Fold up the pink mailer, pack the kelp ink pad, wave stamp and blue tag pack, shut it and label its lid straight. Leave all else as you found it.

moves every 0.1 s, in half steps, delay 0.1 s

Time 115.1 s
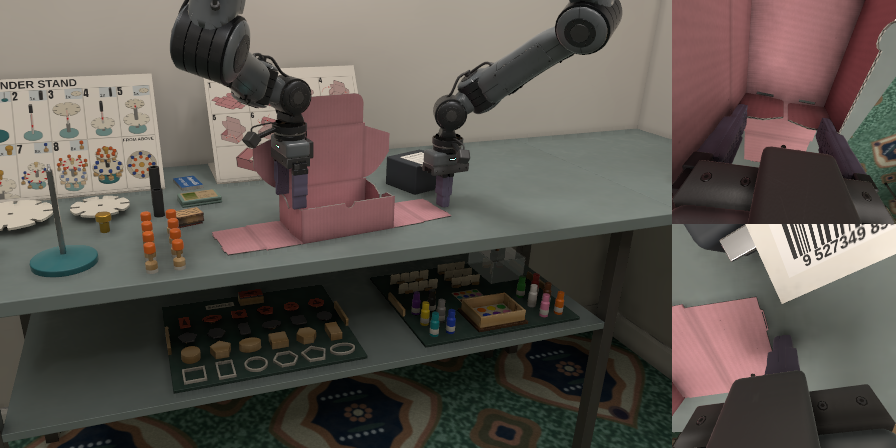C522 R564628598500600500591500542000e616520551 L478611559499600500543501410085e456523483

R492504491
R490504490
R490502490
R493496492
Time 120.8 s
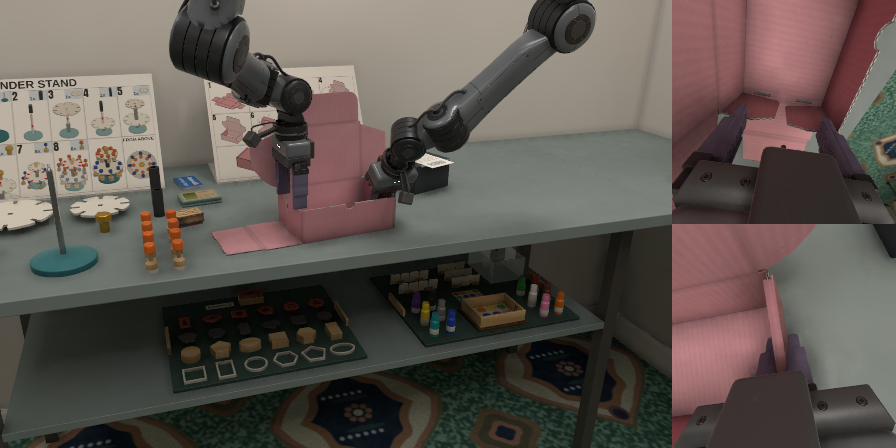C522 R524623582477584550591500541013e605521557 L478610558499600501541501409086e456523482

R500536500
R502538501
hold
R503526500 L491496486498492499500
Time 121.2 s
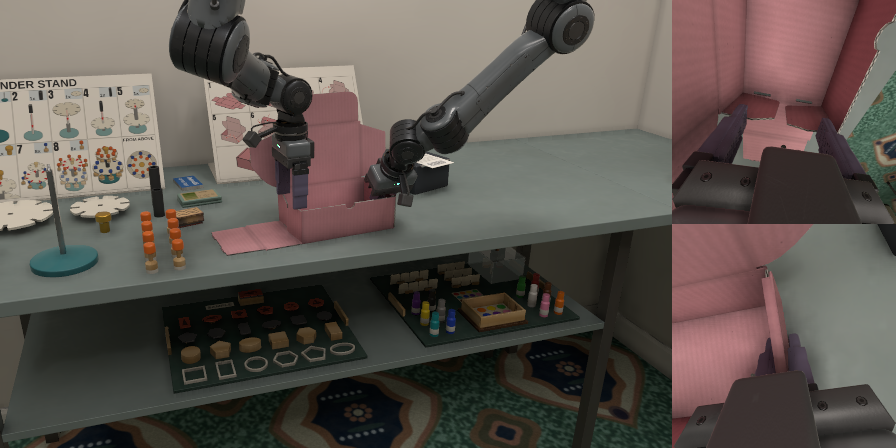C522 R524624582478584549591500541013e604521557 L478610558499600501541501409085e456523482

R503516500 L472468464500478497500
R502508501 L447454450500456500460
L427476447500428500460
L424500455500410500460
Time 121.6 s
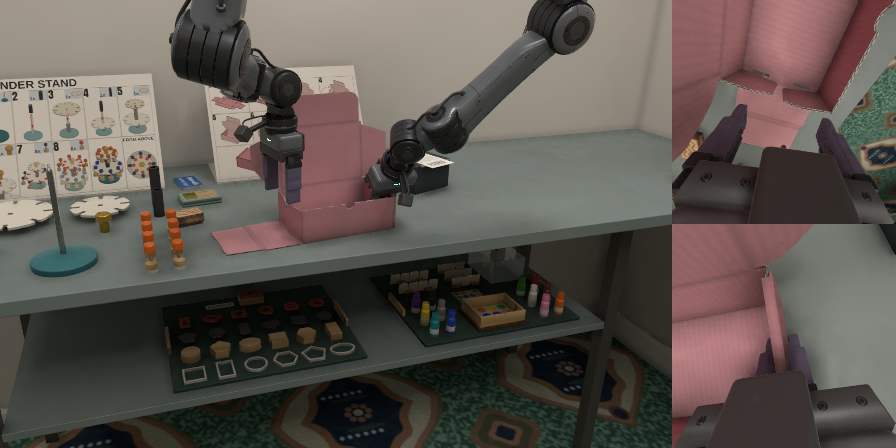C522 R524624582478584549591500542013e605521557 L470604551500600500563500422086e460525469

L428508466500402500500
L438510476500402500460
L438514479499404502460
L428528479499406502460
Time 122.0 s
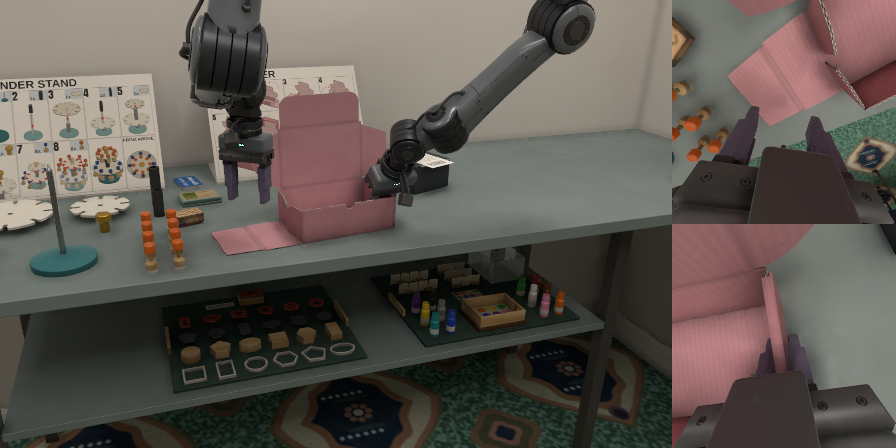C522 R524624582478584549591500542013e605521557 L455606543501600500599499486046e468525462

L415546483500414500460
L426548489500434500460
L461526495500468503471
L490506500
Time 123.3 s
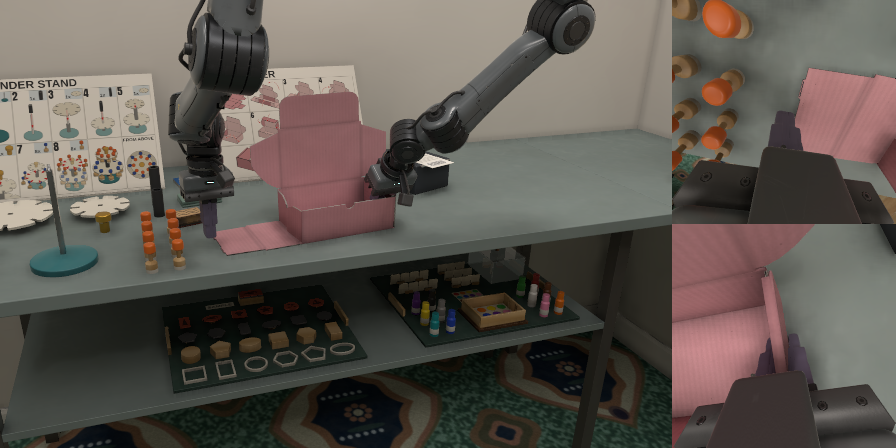C522 R524624582478584549591500542013e605521557 L439625540500600500591500542000e464525468

L503522500
L506512502
L511504506
L512504507
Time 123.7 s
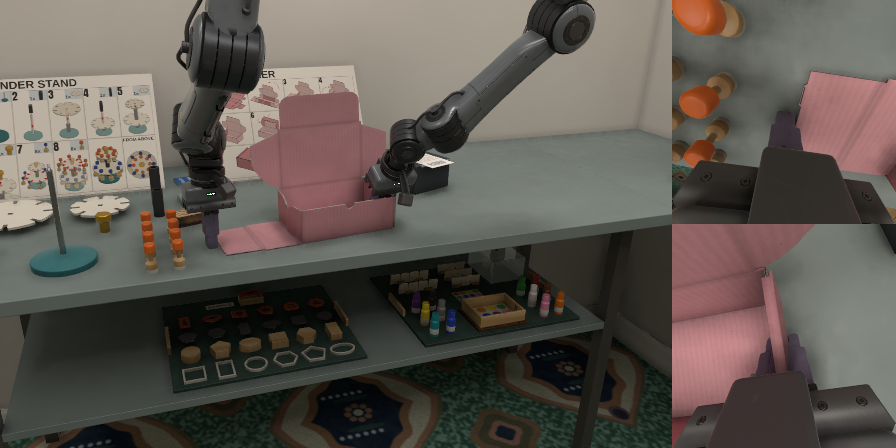C522 R524624582478584549591500542013e605521557 L439628540499600500591501542000e464525469

L512502507501500498500
L512496507
L508490503
L507480500
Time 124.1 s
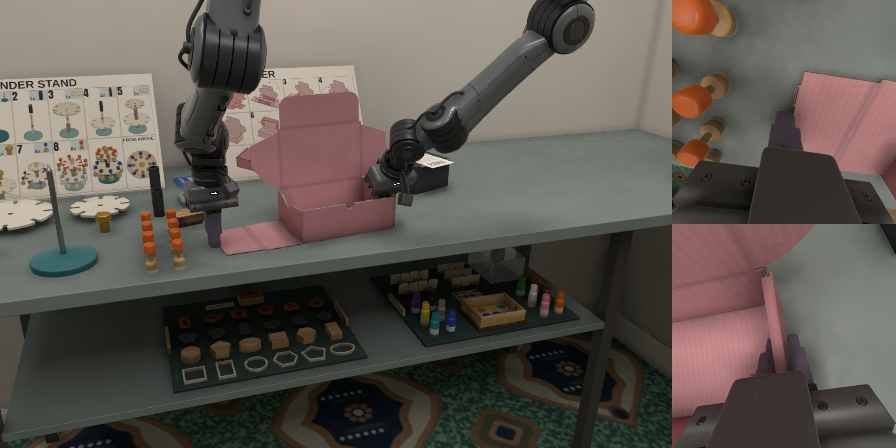C522 R524624582478584549591500542013e605521557 L440628541499600500591501542000e464526469

L509472502501500498500
L512468504504500488500
L515464504510500477500
L519462504515500466500
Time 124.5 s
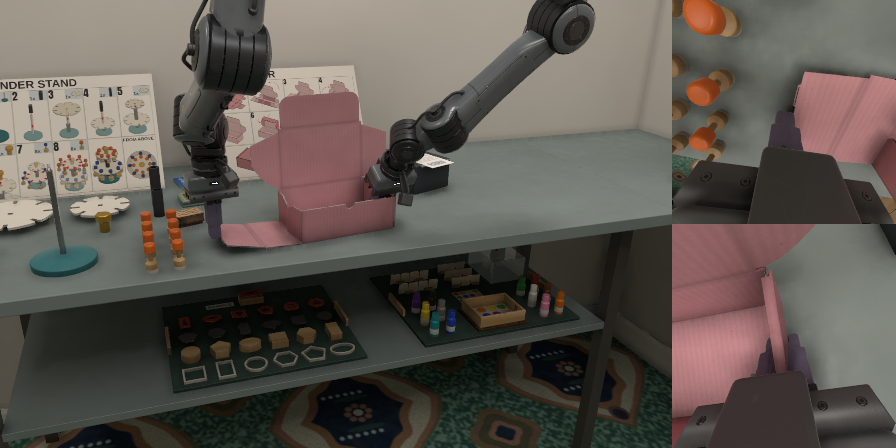C522 R524624582478585549591500541013e605521557 L441621542505600502591495542000e469526468

L522466504517500460500e541506546
L530472507520500457500e522502564
L534480508519500454500
L540496510520500457500
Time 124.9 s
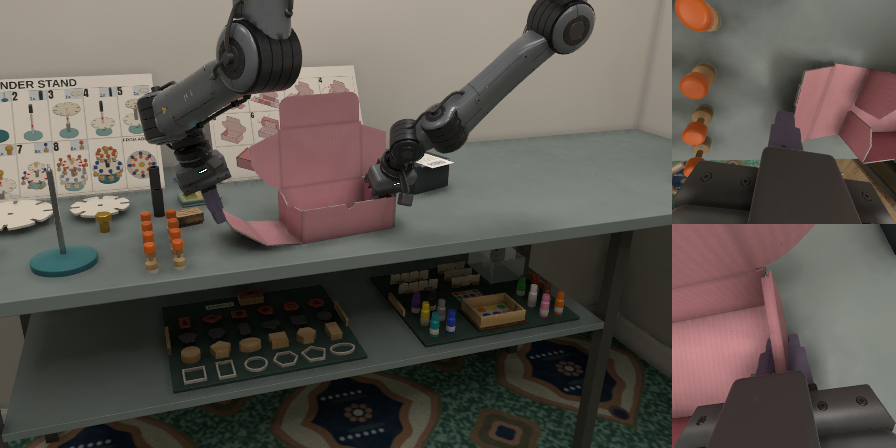C522 R524624582478585549591500542013e605521557 L445614543533593516584463539000e474527480

L539512512516500465540
L532526511506500485540
L520530510498500503540
L513520502498500506540
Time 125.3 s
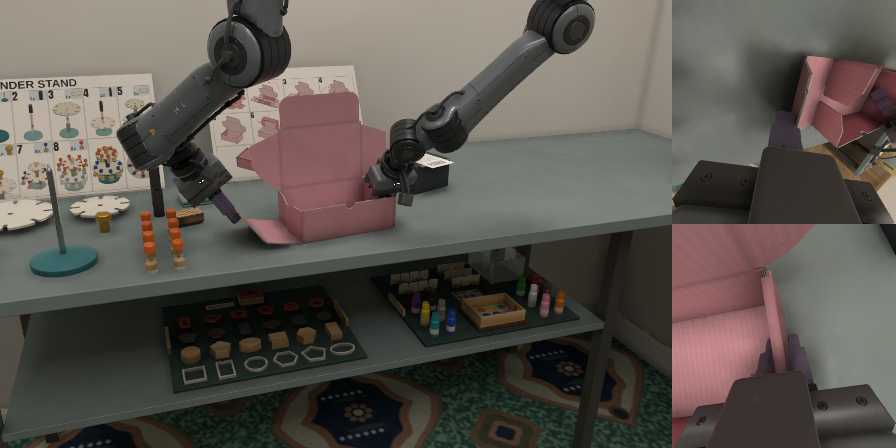C522 R524624582478585549591500542013e605521557 L452617546550584523576445535000e471526484

L510508500499502502540
L512504501500502500540
L504502501500500500530
hold
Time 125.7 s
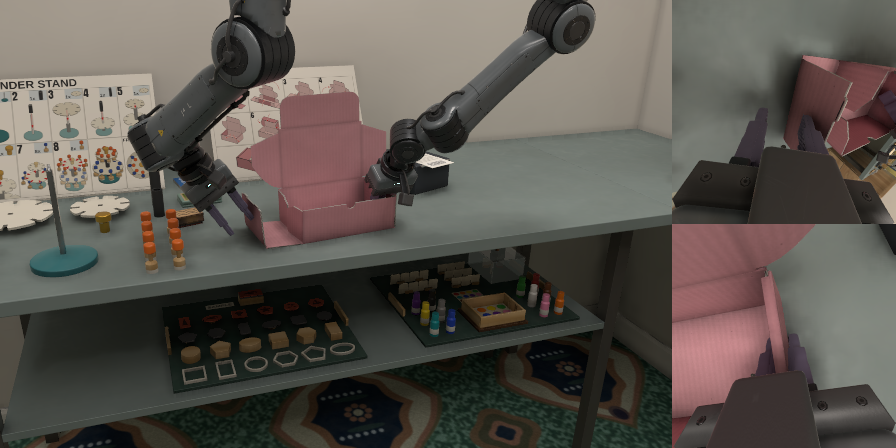C522 R525624582478585549591500542013e605521557 L453619546548585522577447535046e471526484

hold
hold
hold
hold
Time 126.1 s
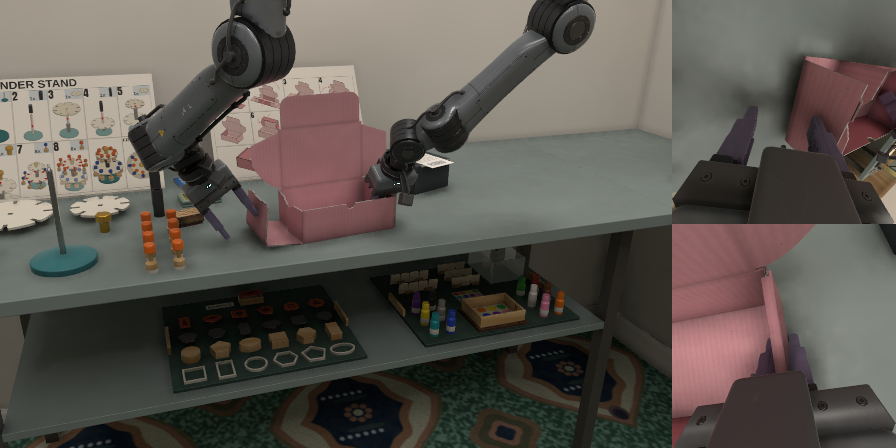C522 R525624582478585549591500542013e605521557 L453619546548585522577447535062e471526484

L516490505502500497500
L533480512503500492500
L546476519505500486500
L550478523508500483500
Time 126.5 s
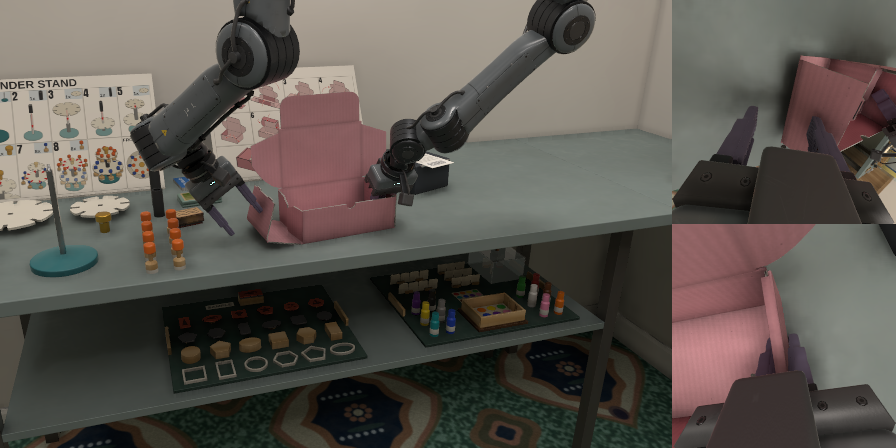C522 R525624582478585549591500542013e605521557 L457617548550583523576445535062e473526485

L556480525505500486500
L558484526503500492500
L556486529501500498500
L553488530498500503500
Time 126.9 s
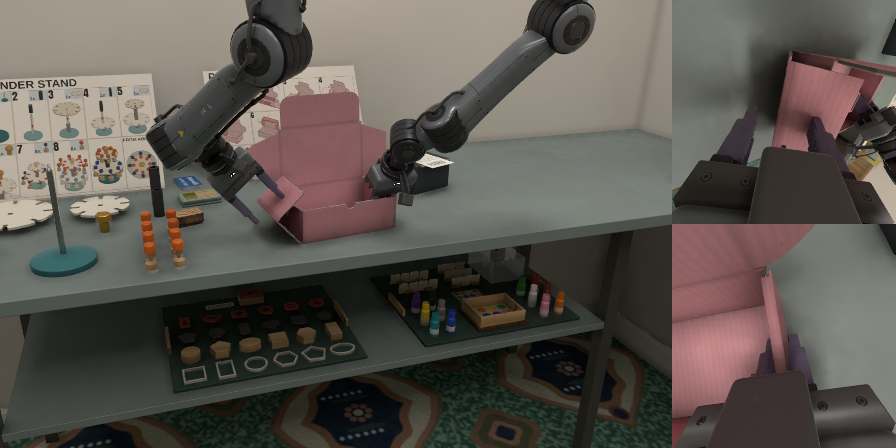C522 R525624582478585549591500542013e605521557 L470612554558577527570436532062e481526488

L552492531494500511500
L546496529492500521500
L529504522486500532500e528502453
L510510513480500543500e492506441
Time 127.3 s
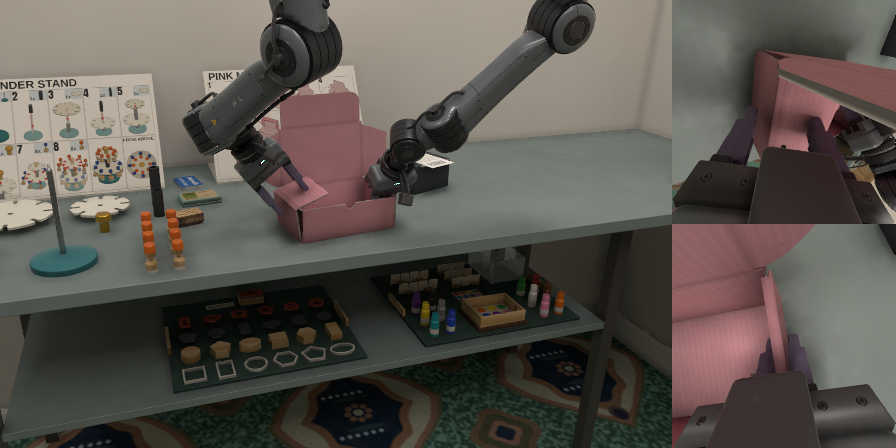C522 R525624582478585549591500541013e605521557 L481610561549585522577447535062e490526483

L502514507478500549500e465508446
L506518505476500552500e450506470
L506520502479500554500e438502496
L494528498502498547500e428500483
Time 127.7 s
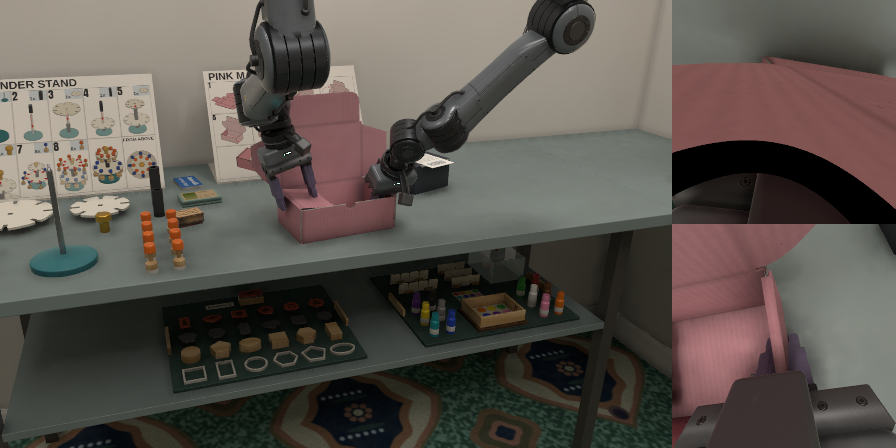C522 R525624582478585549591500541013e605521557 L482614563513599506590485541062e480527476

L483536492531496536465e425496461
L480536487546498529500e435492451
L483530490549500525500e454492458
L486524492544500521500
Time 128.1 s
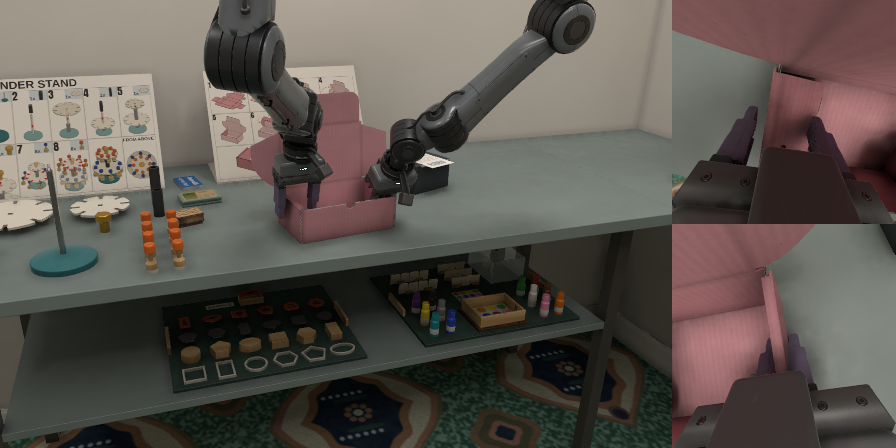C522 R525624582478585548591500542013e605521557 L479620562487595528591500542062e466526467

L488516496538500519500
L491510498524500511500
L489510494506500505490
R501506498 L491510496500500503490
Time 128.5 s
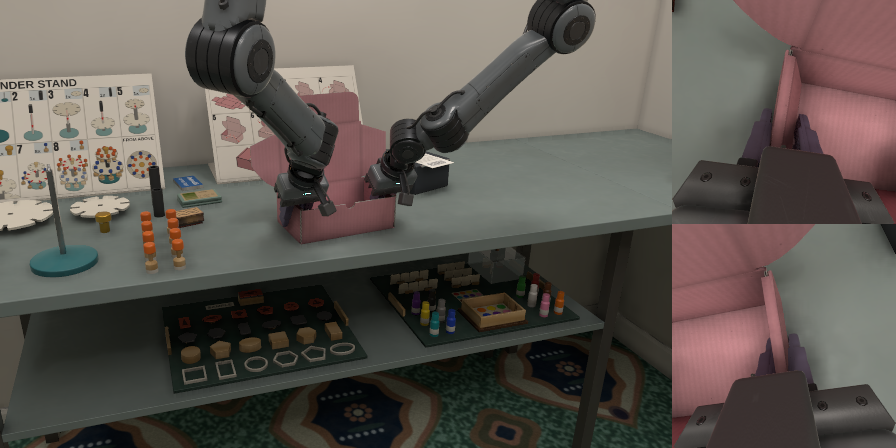C522 R524624582478585548591500542013e605521557 L478622561478584550591499542029e466525465

L491512496498500503490
L492512497496498505490
L492512497496498505490
L495512496496498505490
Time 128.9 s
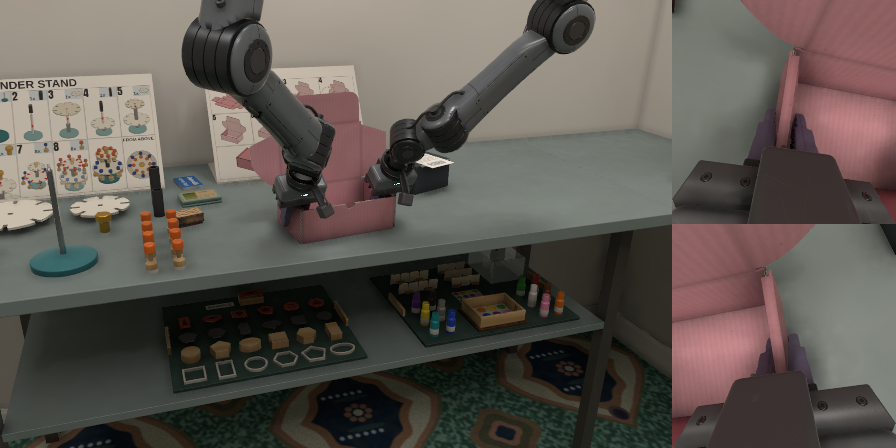C522 R524624582478585548591500542013e605521557 L477622561479583551591497541019e465525464

L497512498496498505491
hold
hold
L498504499496500502500
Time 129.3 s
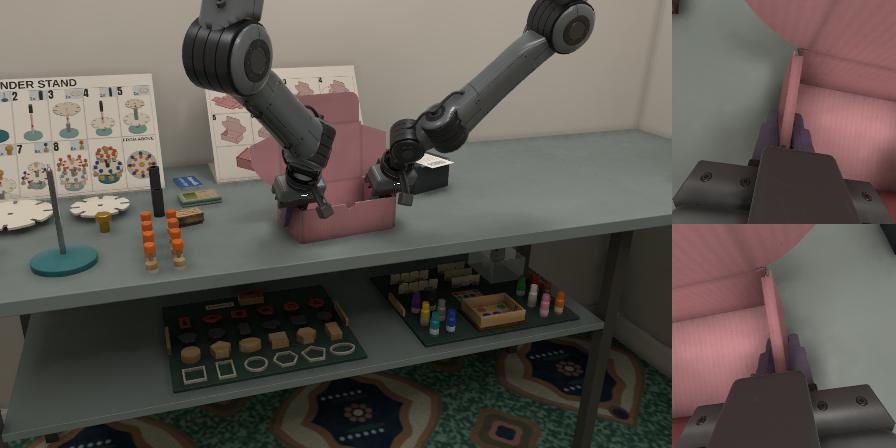C522 R524624582478585548591500542013e605521557 L477622561478583551591498542016e465525464

L498498499
hold
L500498500
L500500500499500502500
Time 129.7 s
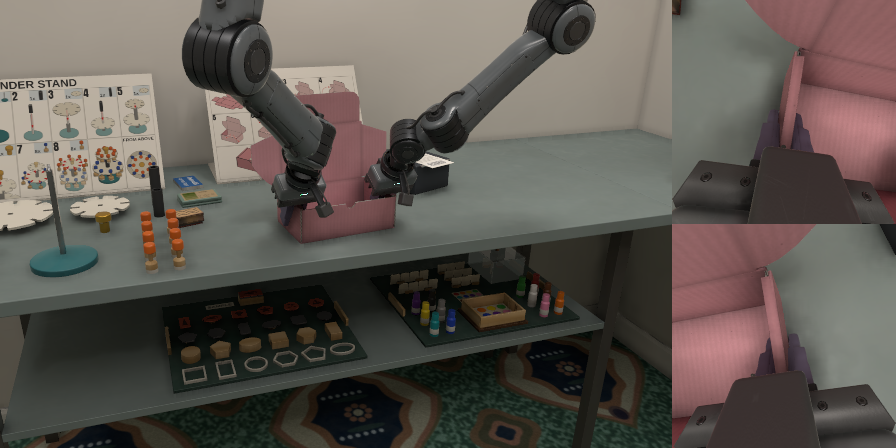C522 R524624582478585549591500542013e605521557 L477622561478584550591499542014e465525464

hold
L502502501500500500490
L500516500
L501528498
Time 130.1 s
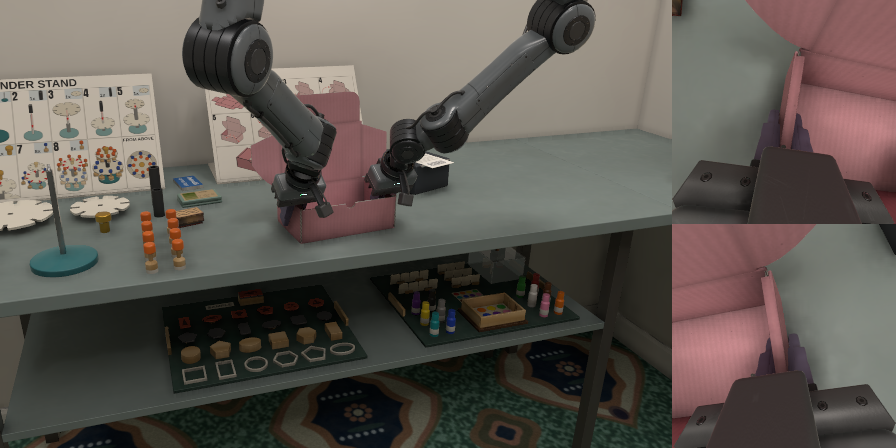C522 R524624582478585549591500541013e605521557 L477622561477584550591500542014e465525464

L501536498
L501542498
L502540497497500500500
L502532497
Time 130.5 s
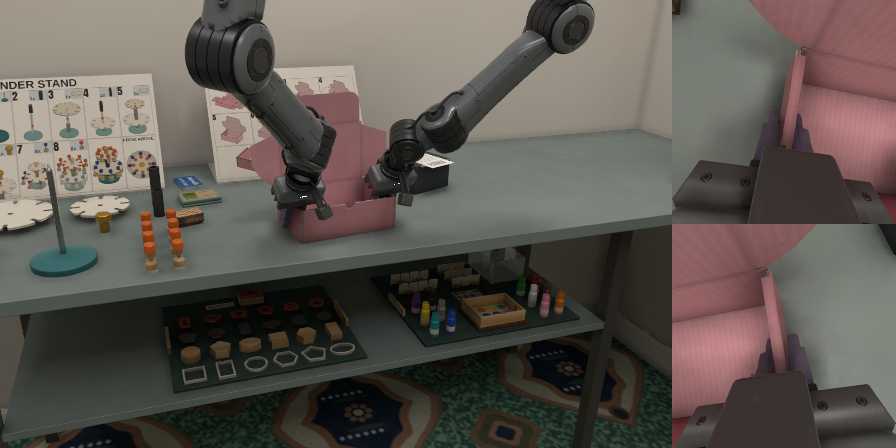C522 R524624582478584549591499541013e605521557 L476624561477584550591500542014e466525465

L502522497
R501506498502500501527 L502512497500500500527
L502508497
hold
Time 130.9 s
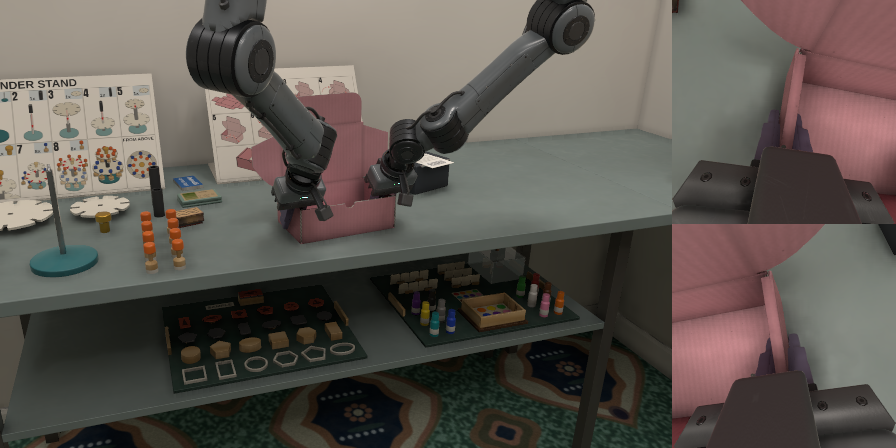C522 R525624582478584549591499541013e605521557 L476624561477584550591500542013e466526465

hold
R501506498
hold
R502500497500500500500 L502500497498500499500
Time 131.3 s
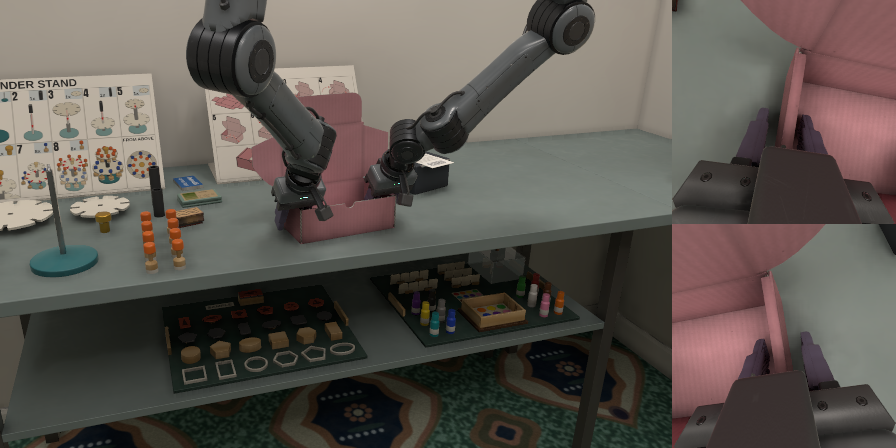C522 R524624582478584549591500541040e605521557 L477624561477584549591500542040e466526465

R503464490489500494500e528488516 L504464491489500494500
R504426485477500490500e552478521 L507424488477500490500
R503420490471500488500 L506420489471498488500
R504432488468498486500 L506434489468500486500
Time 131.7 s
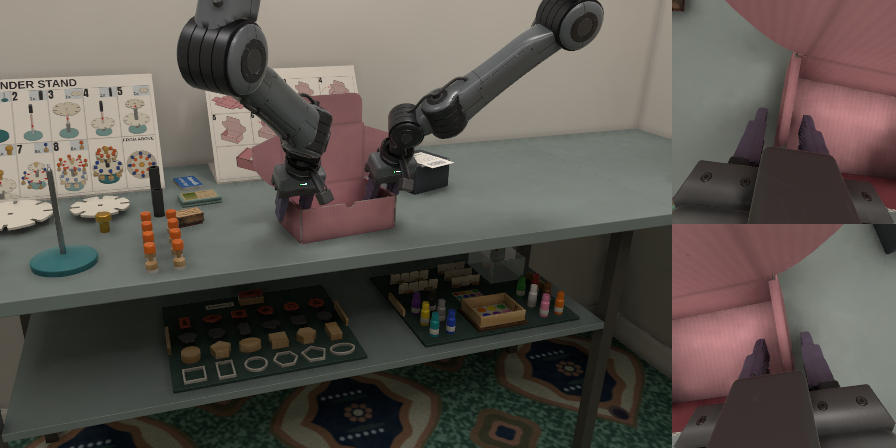C522 R525616580481589541591500541040e611519559 L478616559481589541591500542040e463525461

R504440488466498485500 L506442485466500485500
R508456493474500488500 L501456488474500488500
R507480500 L499480494
hold
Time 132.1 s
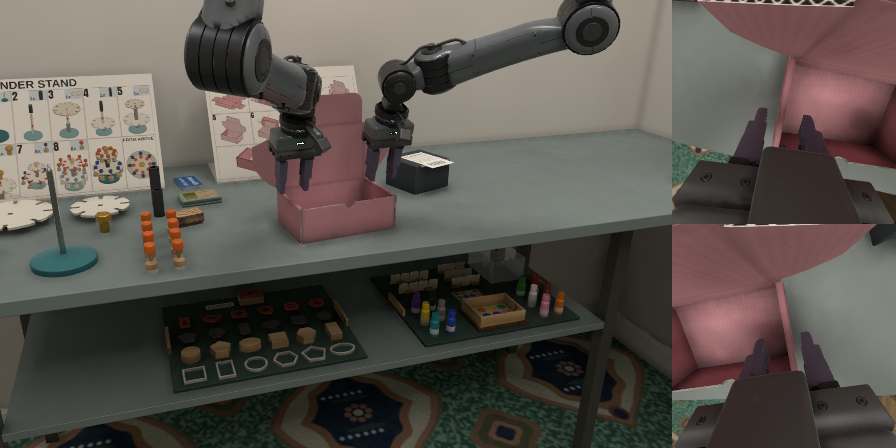C522 R526603577491598519591500542040e615521548 L479602556491598519591500542040e468525460

hold
hold
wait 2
R499502502
R498502503
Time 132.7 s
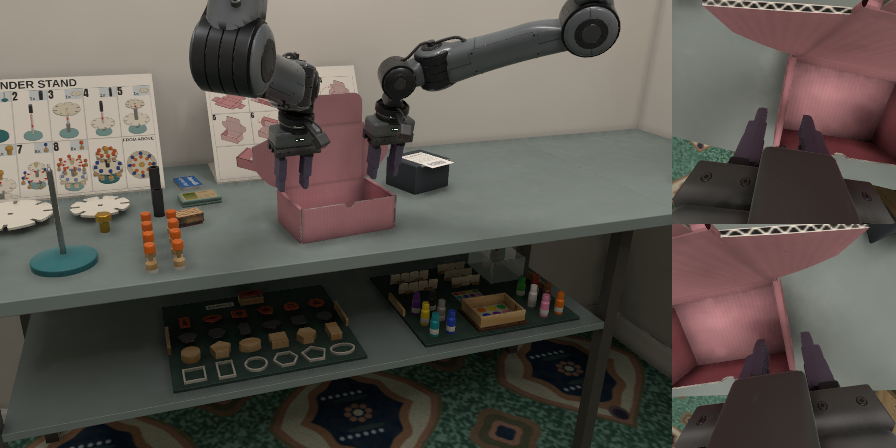C522 R526602577491598519591500542040e614521548 L479602556491598519591500542040e468525460

hold
hold
hold
R544498481496478495500 L459500474494518501540
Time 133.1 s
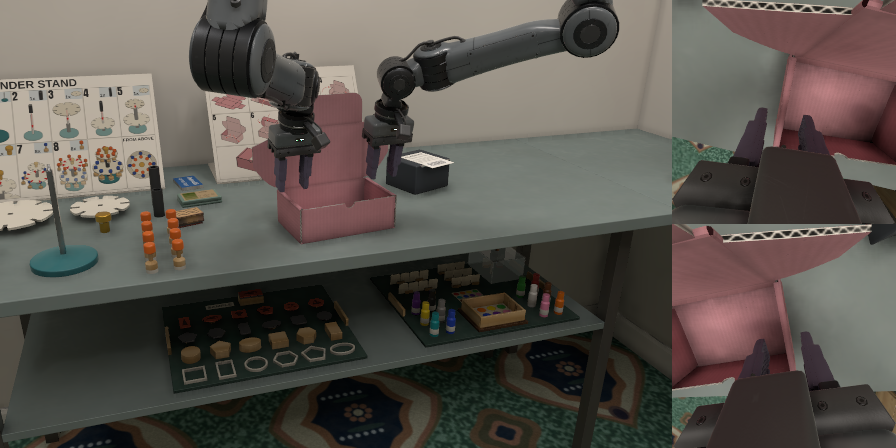C522 R526603578491598519591500542040e614521548 L479602556491598519591500542040e468525460

R589498465492456491500 L417500450492536501500e502490451
R607500455490450490500 L405502436490544500500e508490453
R601498459490450490500e572464497 L403502439490544500500
R602496461490450490500e568458509 L401500443492544501500
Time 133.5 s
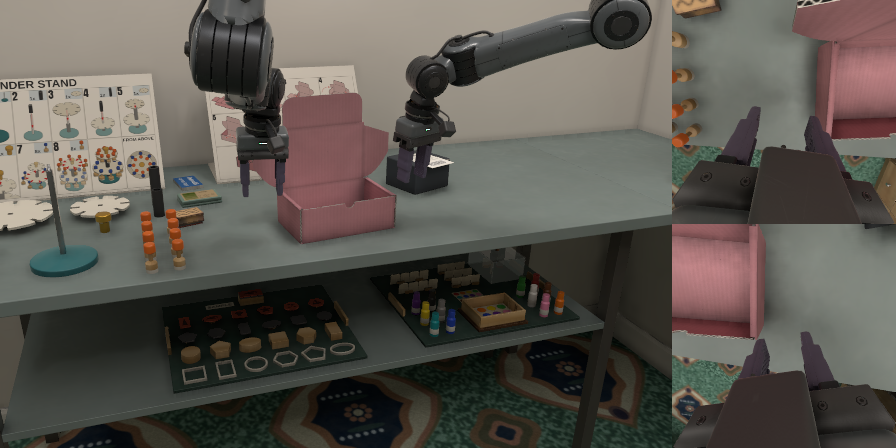C522 R547602569493599509570498571040e630515545 L459602544496599514599502512070e469523451

R603496460491450488500 L403500442492544501500
R604498458491450488500 L403500439490542500500
R596498462490454490500 L403500442489542502500
R558498479492472494500 L403500442489544502500
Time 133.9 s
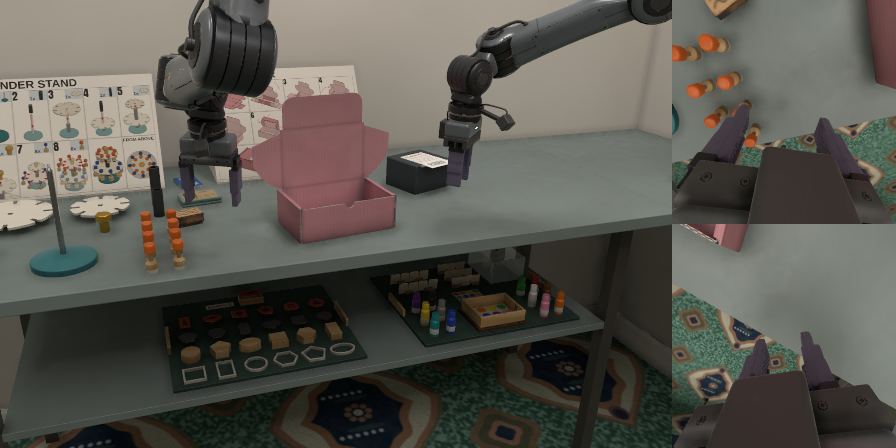C522 R570601561499600501539499592040e644503549 L437602531499600508598503478080e467522450

R516500492497492498500 L402500441490544500500
L399500439490542500500
R498502499 L409498444492538501500
L447500467494524501500
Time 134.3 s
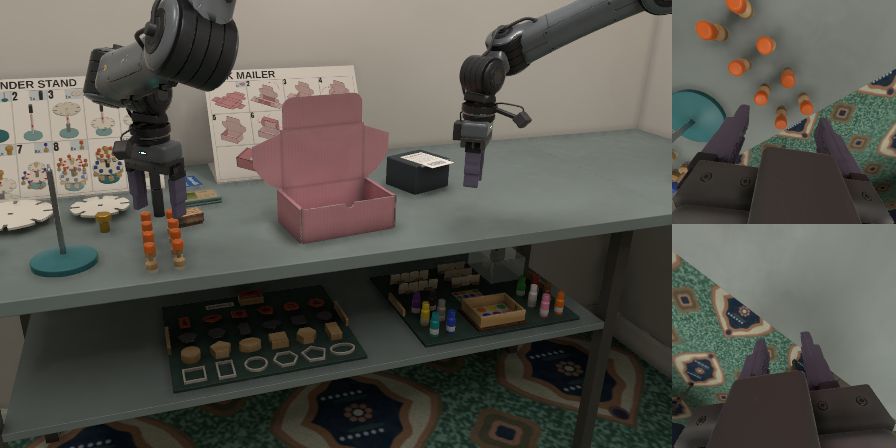C522 R572601560500600500535500594040e645502550 L416602517500600501586500448080e453519450

L483500490497508500500
hold
hold
B500500499
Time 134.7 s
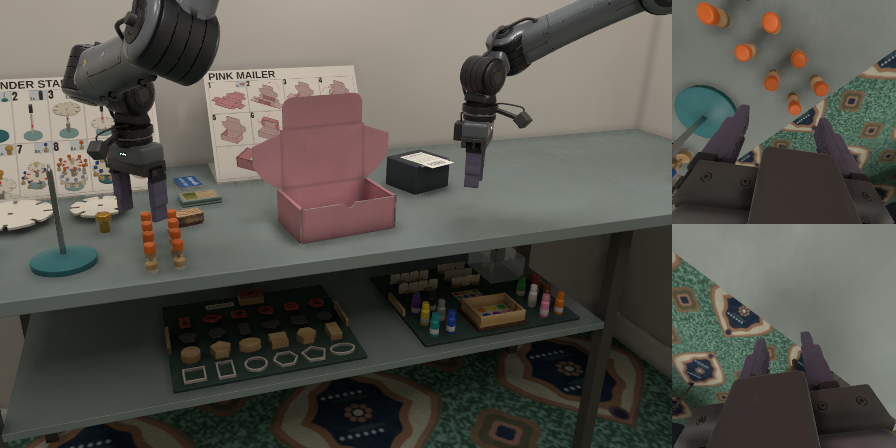C522 R572601560500600500536500593040e645502550 L414602516500600500583500445080e450518450

B503502493
B508505481
B513508467
B518510454
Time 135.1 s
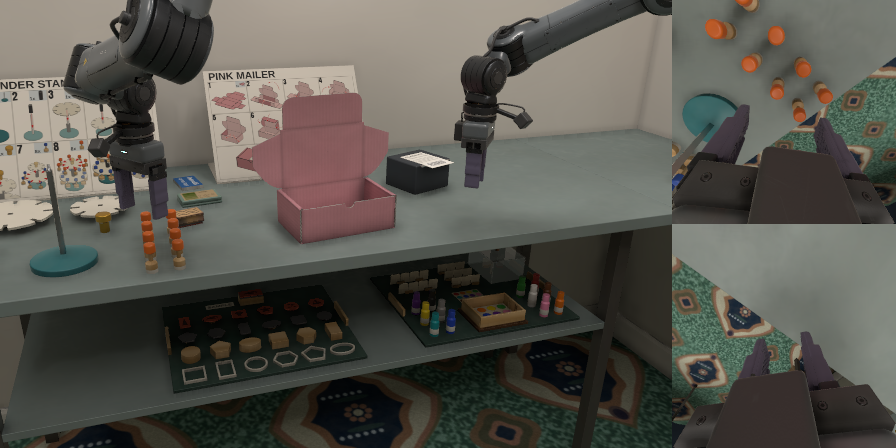C522 R572601559500600500541500591040e645503545 L412602525500600500580500441080e445518457

B522512449
B525514472
R499500502 B526516495
B527517502
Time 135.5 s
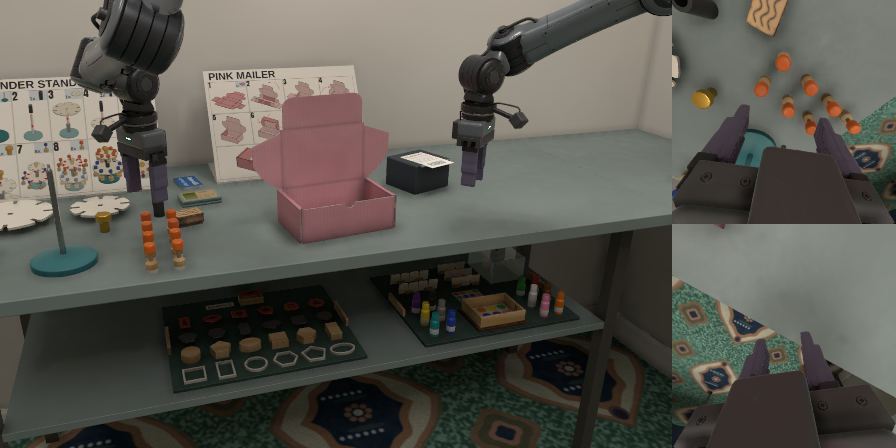C522 R570601563500600500549500587040e642502541 L408602543500600500575500434080e435518471

B528517501
B527516501
B524515501
B521513500
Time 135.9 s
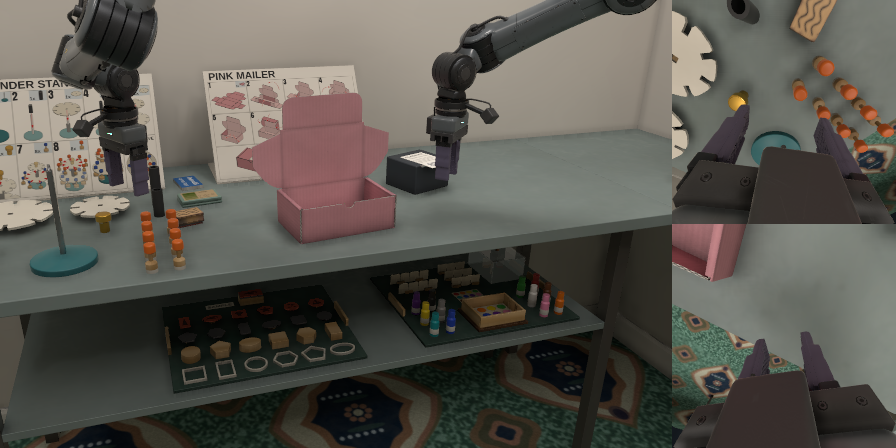C522 R559601572500600500549500587040e631503550 L396602552500600500575500434080e424518480

B517511500
B513508500
B507505500
hold
